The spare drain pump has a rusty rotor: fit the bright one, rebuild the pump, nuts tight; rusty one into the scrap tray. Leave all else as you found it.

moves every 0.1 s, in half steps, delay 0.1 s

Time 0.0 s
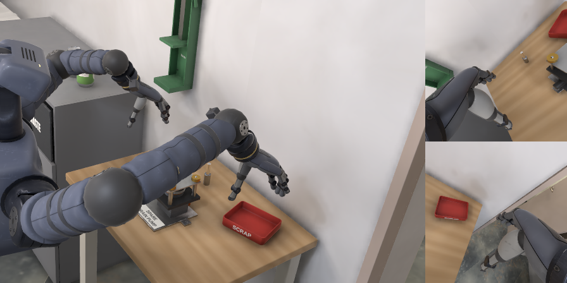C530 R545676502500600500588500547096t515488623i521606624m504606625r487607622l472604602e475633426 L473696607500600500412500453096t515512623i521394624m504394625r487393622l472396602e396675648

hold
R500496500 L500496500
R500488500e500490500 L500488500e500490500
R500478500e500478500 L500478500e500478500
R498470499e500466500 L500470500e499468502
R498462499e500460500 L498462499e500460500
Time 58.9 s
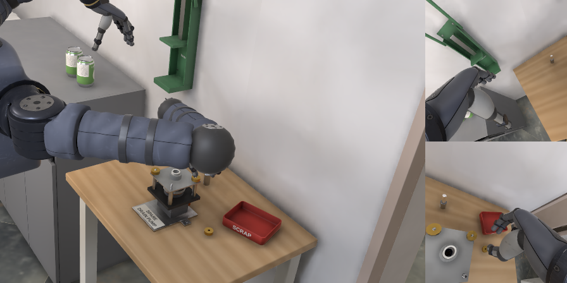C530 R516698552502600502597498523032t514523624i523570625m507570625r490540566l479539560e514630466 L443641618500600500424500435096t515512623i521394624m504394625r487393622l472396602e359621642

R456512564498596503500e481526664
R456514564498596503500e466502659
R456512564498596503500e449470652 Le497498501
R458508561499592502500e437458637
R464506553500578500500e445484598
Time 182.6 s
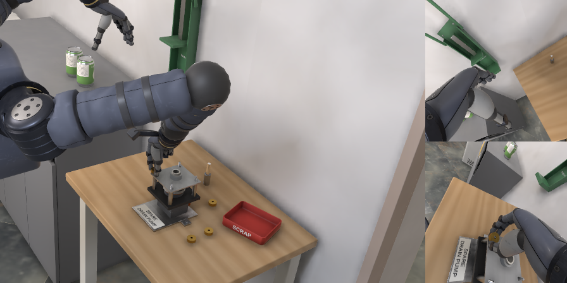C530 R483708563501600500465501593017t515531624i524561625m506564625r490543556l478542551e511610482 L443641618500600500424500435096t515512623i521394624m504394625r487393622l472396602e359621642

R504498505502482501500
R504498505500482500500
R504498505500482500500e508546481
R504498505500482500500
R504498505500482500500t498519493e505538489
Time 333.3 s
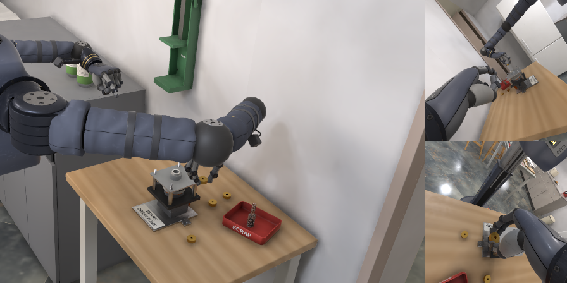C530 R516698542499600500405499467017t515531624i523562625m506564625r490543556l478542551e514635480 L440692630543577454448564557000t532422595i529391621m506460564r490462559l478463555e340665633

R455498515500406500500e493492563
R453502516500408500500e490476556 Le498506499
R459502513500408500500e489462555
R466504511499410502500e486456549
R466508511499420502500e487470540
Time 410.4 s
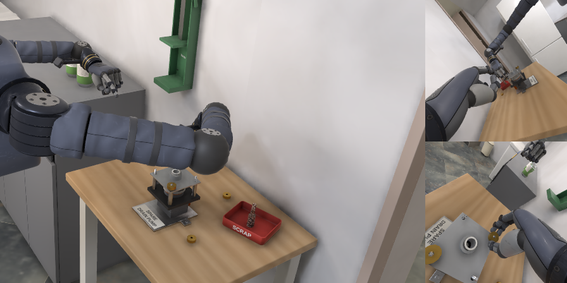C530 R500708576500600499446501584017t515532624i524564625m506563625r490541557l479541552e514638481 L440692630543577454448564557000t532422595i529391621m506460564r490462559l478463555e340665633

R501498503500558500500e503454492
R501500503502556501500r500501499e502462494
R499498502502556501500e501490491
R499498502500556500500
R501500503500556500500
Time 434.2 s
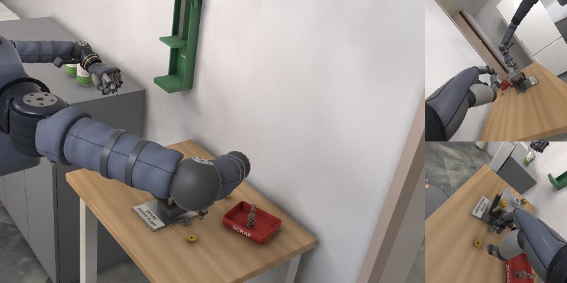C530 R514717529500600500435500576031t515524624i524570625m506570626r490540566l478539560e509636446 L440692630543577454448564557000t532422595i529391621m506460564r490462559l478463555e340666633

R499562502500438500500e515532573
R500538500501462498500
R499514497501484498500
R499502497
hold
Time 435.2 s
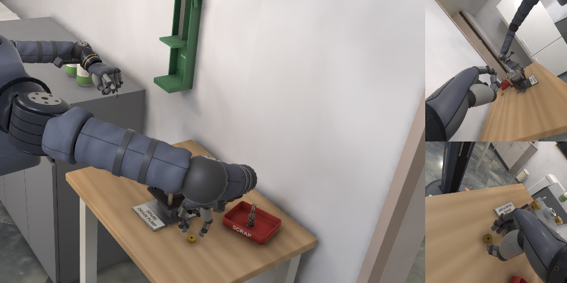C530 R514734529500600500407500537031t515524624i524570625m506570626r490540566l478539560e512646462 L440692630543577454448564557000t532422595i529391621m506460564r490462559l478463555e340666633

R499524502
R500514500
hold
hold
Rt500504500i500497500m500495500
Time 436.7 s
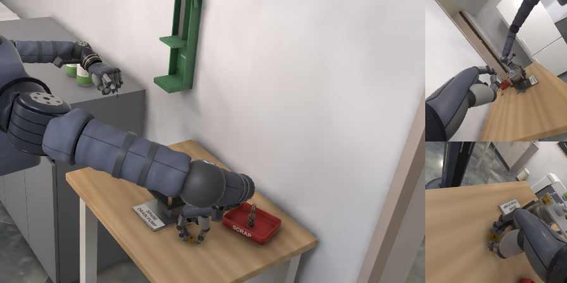C530 R514738529500600500407500537017t515531624i524564625m506562625r490540563l479539557e512648463 L441692630543577454448564557000t532422595i529391621m506460564r490462559l478463555e340666633

R497458501
R499462502r500500497l500500498e503476492
R500478500r500500497l500500498
R500492500
hold
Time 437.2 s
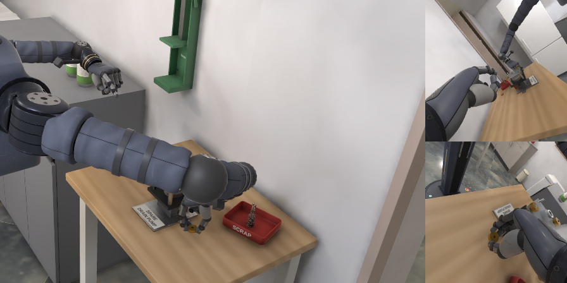C530 R514729529500600500407500537017t515531623i523564625m505562625r490540559l479540553e512643460 L440692630543577454448564557000t532422595i529391621m506460564r490462559l478463555e340666633

Rr500501498l500501499
R500496500500498500500
R500476500500486500500
R500450500498474499500r499501499l500501499
R499432502498466499500
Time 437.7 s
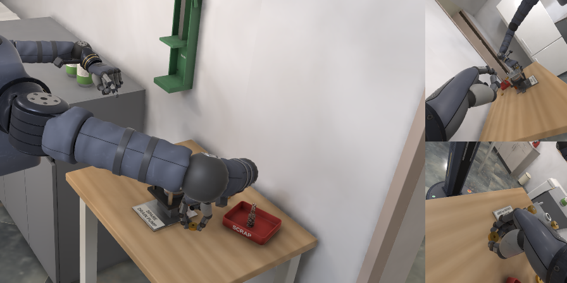C530 R514726529500600500405500531017t515531623i523564625m505562625r491541557l479541552e513642461 L441692630543577454448564557000t532422595i529391621m506460564r490462559l478463555e340666633

R499424502497460501500
R498420506499456502500t501518494r500502499e506464526
R500420514499452502500e508462542
R498428530497440501500e508466566
R498440545497430501500e505476588
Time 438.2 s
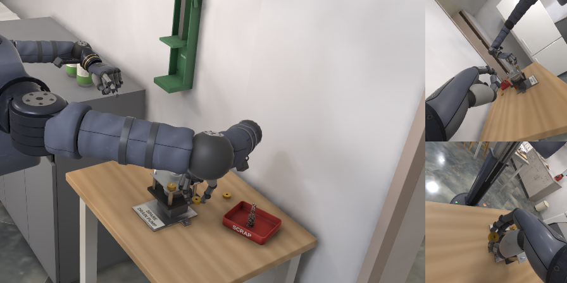C530 R514703532500600499402500482017t515531624i523564625m505562625r490543556l478541551e514632471 L440692630543577454448563557000t532422595i529391621m506460564r490462559l478463555e340666633

R498458559497420501500e497482610
R498478569497414501500e488488623
R498494574497412501500e479496626
R497504575497416501500e470500618
R496514565497428501500
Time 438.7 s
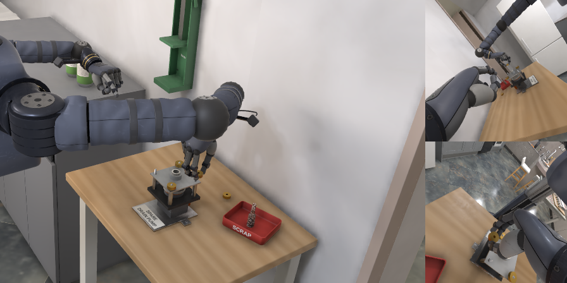C530 R513697551500600497443498418017t515531624i523564625m505562625r490543556l478541551e510629502 L441692630543577454448564557000t532422595i529391621m506460564r490462559l478463555e340666633

R499518555497444501500
R500528539500470500500
R499534523501490498500
R500524510
hold
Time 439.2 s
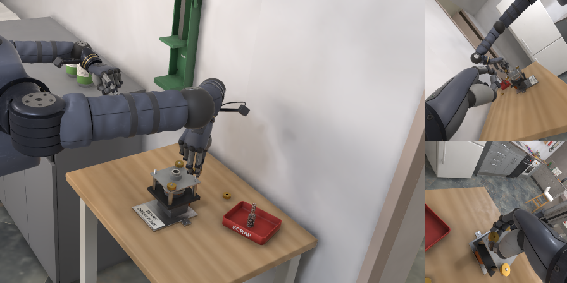C530 R513704561501600496467497406017t515531624i523564625m505562625r490543556l478541551e504634515 L441692630543577454448564557000t532422595i529391621m506460564r490462559l478463555e340666633

hold
hold
R499498497
hold
hold
R498500499
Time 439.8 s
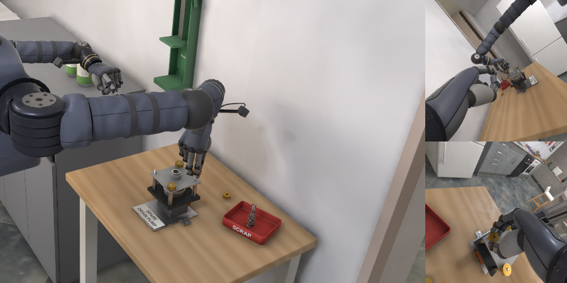C530 R513704560501600497467497406017t515531624i523564625m505562625r490543556l478541551e505634514 L440692630543577454448564557000t532422595i529391621m506460564r490462559l478463555e340666633

R498504499
R500508500
R500508500
R500506500t500518494i499488496
R500506500
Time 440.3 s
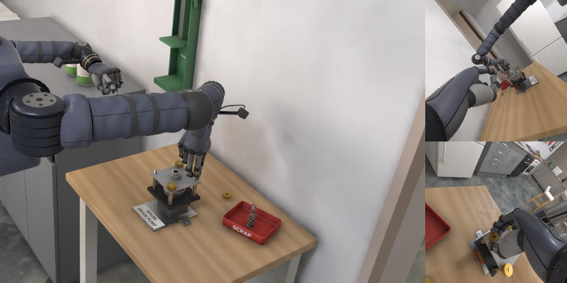C530 R513705560501600497467497406017t515531624i523564625m505562625r490543556l478541551e505635514 L440692630543577454448564557000t532422595i529391621m506460564r490462559l478463555e340666633

hold
R498502499
hold
hold
hold
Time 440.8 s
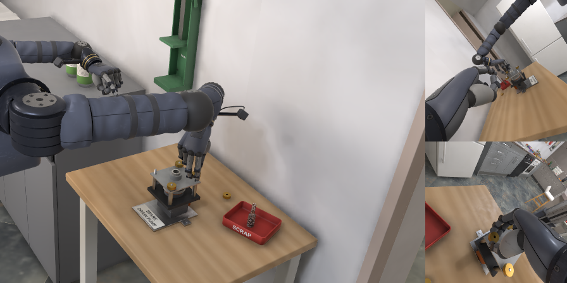C530 R512706560501600497467497406016t514531624i525563625m505562625r490543556l478541551e504635514 L440692630543577454448564557000t532422595i529391621m506460564r490462559l478463555e340666633

R501504498
R501508498
R500510500
R500508500500502500500t503519494
R501504498504510501500
R499500497506524502500e507496486
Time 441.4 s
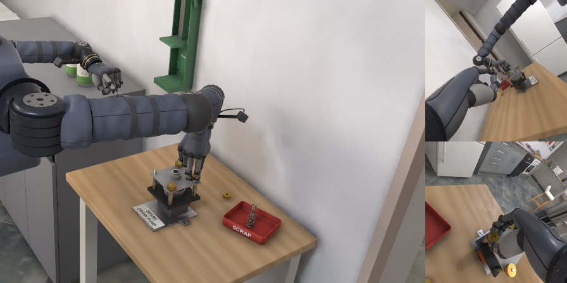C530 R513708560501600497466497406016t514531624i525562625m505562625r490543556l478541551e505637514 L440692630543577454448564557000t532422595i529391621m506460564r490462559l478463555e340666633

R499500497506556502500
R501500498503590499500
R500500500502606501500e520516453
R500500500502610501500
R500500500500610500500e525502418
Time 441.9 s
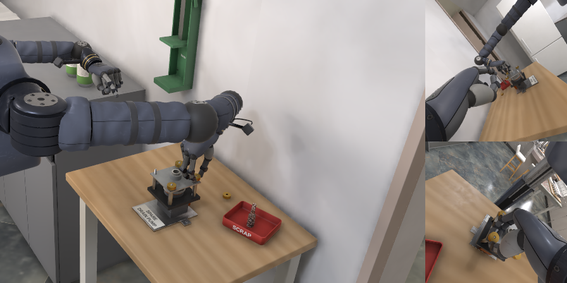C530 R513708560500600500412500452016t514531624i525562625m505561625r490543556l478541551e509639503 L440692630543577454448564557000t532422595i529391621m506460564r490462559l478463555e340666633

R500500500500608500500
R500500500500608500500e522496398
R500500500502610501500t504519494i497489496m501492497
R500500500503610499500e507486391
R500500500503606499500
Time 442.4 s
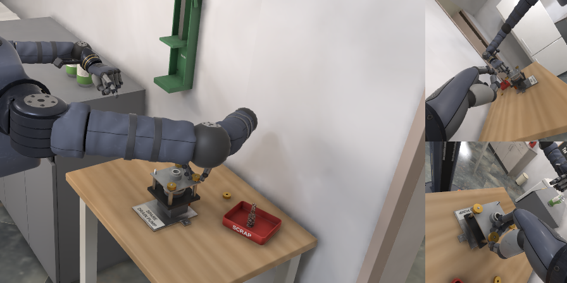C530 R513708560500600500414500551017t515531624i524562625m506561625r490543556l478541551e514638476 L440692630543577454447564557000t532422595i529391621m506460564r490462559l478463555e340665633

R500500500502594501500e499468431
R500500500500580500500
R500500500500572500500e497450476
R500500500500560500500
R500500500500550500500
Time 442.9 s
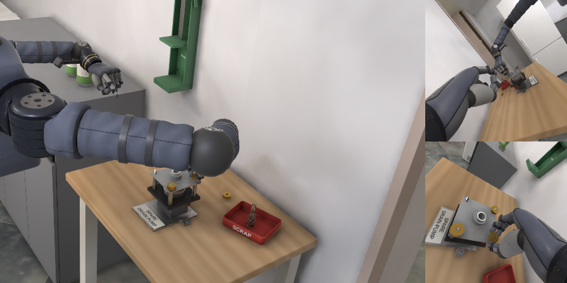C530 R513708560500600500476500597017t515530624i524562625m507562625r490543556l478541551e514626465 L440692630543577454448564557000t532422595i529391621m506460564r490462559l478463555e340665633

R500500500500544500500
R497500501500542500500e498478506
R497500501499546502500e500514486
R497500501499556502500e502548480
R498500499500566500500e502562487
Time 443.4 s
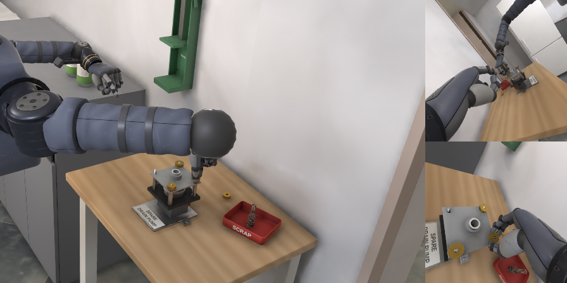C530 R513708560500600500514500599017t514530624i524562625m507562625r490543556l478541551e513623465 L441692630543577453448564557000t532422595i529391621m506460564r490462559l478463555e340666633

R500500500500572500500t505520494
R500500500500588500500
R499500502500602500500e505528564
R499500502500610500500
R499500502500612500500e498524598
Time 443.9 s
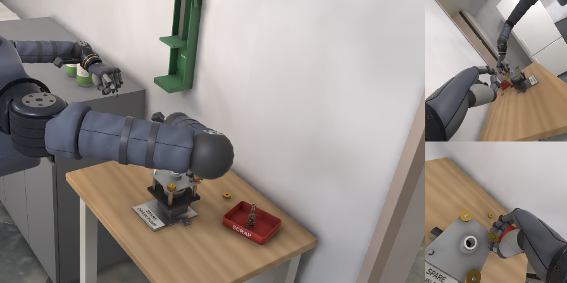C530 R513708560500600500584500554017t515530624i524562625m507562625r490543556l478541551e514636474 L441692630543577454448563557000t532422595i529391621m506460564r490462559l478463555e340665633

R499500502498612499500
R501500503497610501500e487528593
R502500501497610501500e481526591
R500500500497612501500t505521493i498490497e480498586
R500500500499612502500e478470585
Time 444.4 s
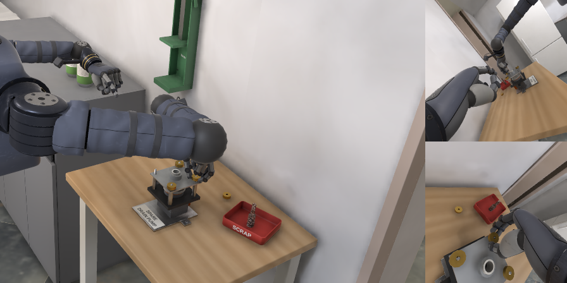C530 R513708560500600501590500456017t514530624i524562625m507562625r490543556l478541551e511640498 L440692630543577454448564557000t532422595i529391621m506460564r490462559l478463555e340666633

R499500502499606502500e477456576
R499498502499570502500
R502498501499528502500
hold
hold
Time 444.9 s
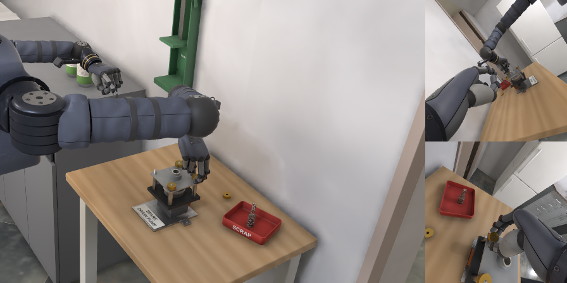C530 R512708560501600500547500412017t515531624i524563625m507562625r490543556l478541551e508635508 L440692630543577454448564557000t532422595i529391621m506460564r490462559l478463555e340665633

R500498500499490502500t504516495i498491497m499492497e501490498
R500498500499472502500t502506499i499496499m500497499
R502498501499440502500t500499500i500501500m500501500
R503498499499412502500t499498500i500502500m501502500e514468461
R500498500500398500500t500497500i500503500m501503500
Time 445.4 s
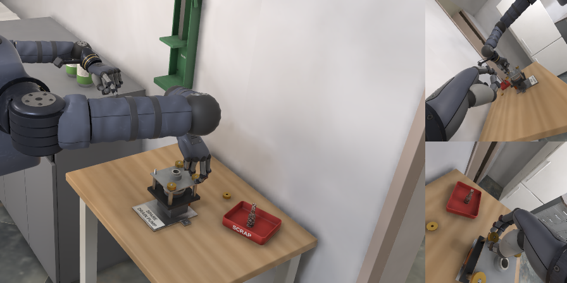C530 R513708560501600500573500431020t515529624i524564625m506563626r490543556l478541551e509630504 L440692630543577454448564557000t532422595i529391621m506460564r490462559l478463555e340666633

R500500500499396502500t500497500i500504500m500504500
R498500499499396502500i500502500m500503500e516472431
R499500497500396500500
R499498497500396500500m500501500r500499502l500499502e511478413
R498500499500396500500i500501500r500498506l500498505
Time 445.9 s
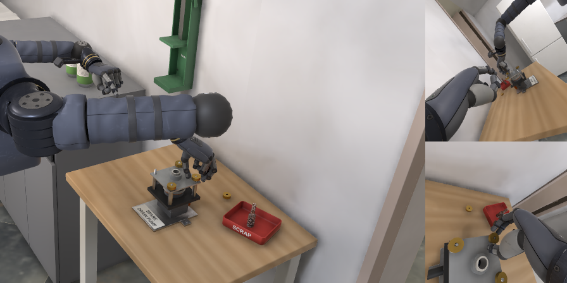C530 R513708560500600500597500523027t515526624i524567625m507568626r490543556l478541551e514623484 L440692630543577454448564557000t532422595i529391621m506460564r490462559l478463555e340666633

R500500500502396501500r500499505l500499504e502504409
R501500498502400501500r500499503
R503498499502410501500r500500502l501500502
R502500501500422500500r500500502e495464487
R500500500502432501500r500500502l500500502
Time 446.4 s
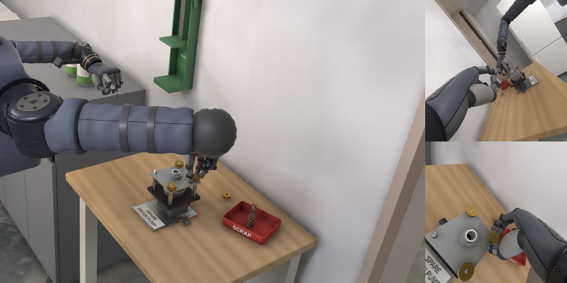C530 R512708560500600499547501588028t515525625i524568625m507568626r490541561l478540556e514622468 L441692630543577454447564557000t532422595i529391621m506460564r490462559l478463555e340666633

R502498501502448501500r500500502l500500502
R503496502501464498500r500500502
R504498501501470498500r500500502e498488511
R502500501500472500500l500500501
R501502498500470500500r500499501
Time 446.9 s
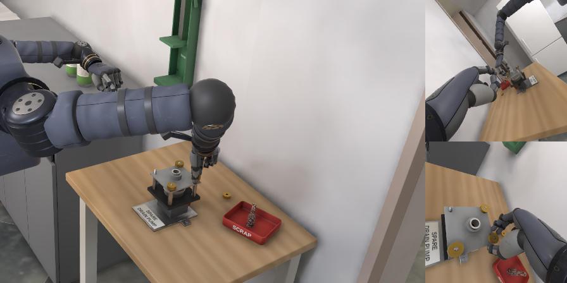C530 R513708560500600500500500600028t515525625i524568625m507568626r490541565l478540559e512613472 L440692630543577453448564557000t532422595i529391621m506460564r490462559l478463555e340666633

R501500498500468500500e509566462
R500500500500464500500e507572473
R500500500500446500500e504582483
R500500500500430500500e502586501 Le500506500
R501500498500418500500
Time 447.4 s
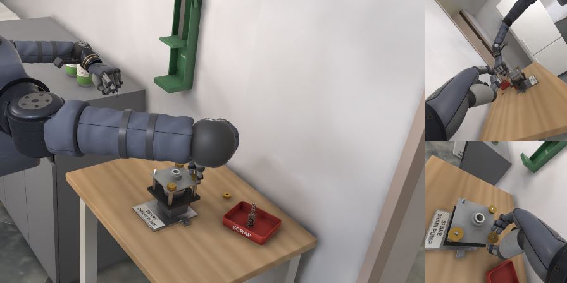C530 R513708560500600500461501592028t515525625i524568625m507568626r490540566l478540559e514634466 L440692630543577454447564557000t532422595i529391621m506460564r490462559l478463555e340666633

R500500500500404500500
R499500502500396500500
R498500503500396500500e493512598
R499500502501396498500
R500500500499394497500e483498602
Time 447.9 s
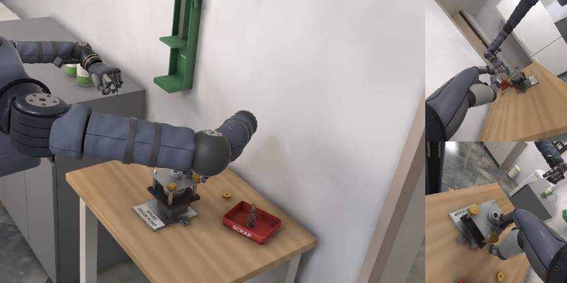C530 R513708560499600500406499535028t515525625i524568625m507568626r490540566l478540559e514641483 L441692630543577454448564557000t532422595i529391621m506460564r490462559l478463555e340666633

R500500500498394496500e478488602
R502498501498394496500
R502498501499394497500e474486572
R501500498498396499500
R503498499498396496500e482478541
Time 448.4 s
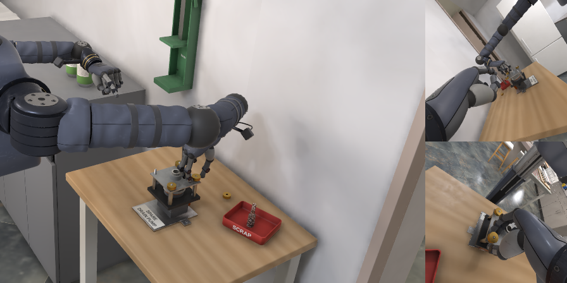C530 R512708560499600501426500433028t515525625i524568625m507568626r490540566l478540559e507639509 L440692630543577454448564557000t532422595i529391621m506460564r490462559l478463555e340666633

R503498499498394496500
R503498499499418497500
R500498500501462498500
hold
R503500499498500499500
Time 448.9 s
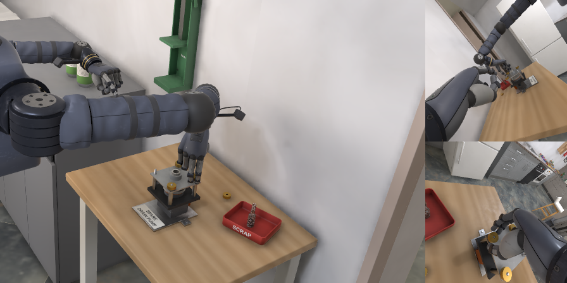C530 R512708560500600501483501401028t515525625i524568625m507568626r490540566l478540559e505635513 L440692630543577453448564557000t532422595i529391621m506460564r490462559l478463555e340666633

hold
R500500500500500500500
Rt500506500i500495500m500494499
R498500499500504500500
R500500500500508500500i500495500m500494500
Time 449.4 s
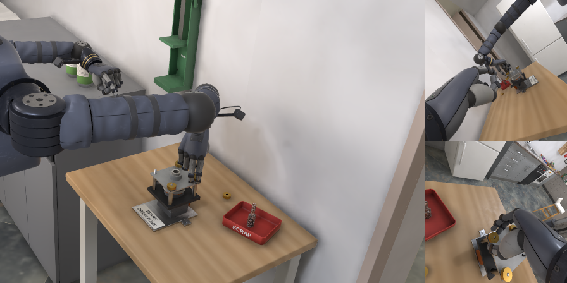C530 R513708560500600500483500401023t515528625i524566625m507565625r490540566l478540559e505635513 L440692630543577454448564557000t532422595i529391621m506460564r490462559l478463555e340666633

R500502500500512500500t500503499i500499500m500499500
R500502500500536500500t501510497i499497499m499496498r500500498l501500499
R501502498500572500500t502517494i499494497m499493496r500500497l501500497
R501500498500596500500t503519494i498492497m499492496
R501500498502604501500t503519494i499491498m500492497r500500497e516514460
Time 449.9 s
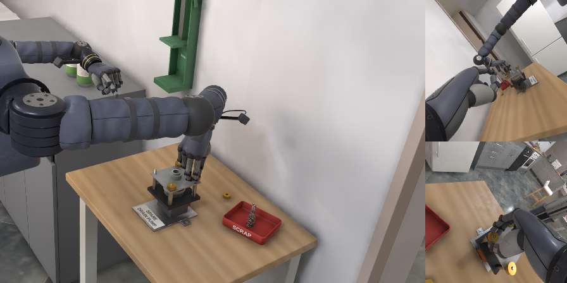C530 R513708560501600500446500416018t514531624i524564625m506563625r490540564l479540557e506639510 L440692630543577453448564557000t532422595i529391621m506460564r490462559l478463555e340666633

R499498497502604501500t503519494i499491498m500492497r500500497l501500498
R499500497500604500500i499490497l501501498
R499500497500604500500i498491497r500500497l500500498e524506412
R499500497502604501500l500500498
R499498497502606501500r500501497l500500498e520494397
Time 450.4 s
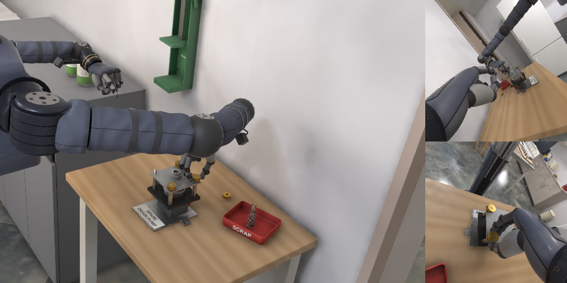C530 R513708560501600499400501499017t514531624i524563625m506563625r490540560l479540554e512642491 L441692630543577453448564557000t532422595i529391621m506460564r490462559l478463555e340666633

R498498499503606499500
R498498499503604499500
R500498500503604499500r499501499l500501499e501476411
R499498502502594501500
R499498502502576501500e496462456 Le501500498
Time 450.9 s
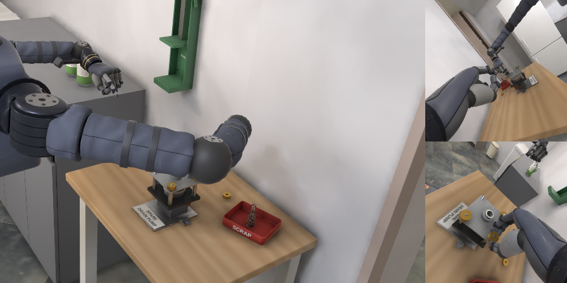C530 R513708560501600499436501577017t514531624i524564625m506563625r490541557l479540552e514638470 L441692630543577454448564557000t532422595i529391621m506460564r490462559l478463555e340666633

R499498502500564500500r500501499l500501499
R499498502501560498500
R499498502503556499500e498454499
R499498502502552501500
R499498502499548502500
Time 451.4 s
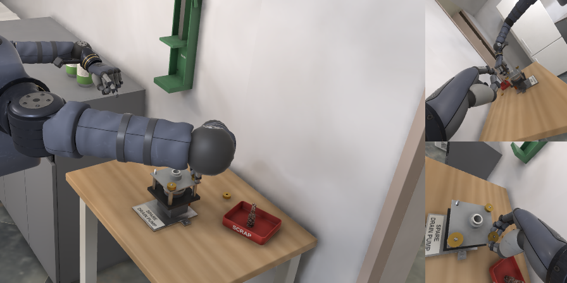C530 R513708560501600500494500600017t514531624i524564625m506563625r490542556l478542551e514627463 L440692630543577454448564557000t532422595i529391621m506460564r490462559l478463555e340666633

R499498502499548502500
R499500502500558500500
R499500502500570500500e503524509
R501498503500580500500
R501498503500592500500
